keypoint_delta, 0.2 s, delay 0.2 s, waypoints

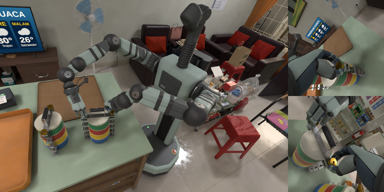R -219 597 472, 1 100 1, 58 0 -81, 19, tips 12 24 104, 20 55 105, 6 55 105, -9 34 52. L -74 597 502, 0 100 1, 71 0 -70, 19, tips 13 -25 104, 20 -57 105, 5 -55 105, -9 -34 52. Base. Camera 810, 10 67 73, 99 -15 0

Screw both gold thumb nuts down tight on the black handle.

R502500499517499493481500509t502517495i500495499m499492497r500500499 L500501501481500505519500495t500489497i499506499m500506498r500500499 B500500500
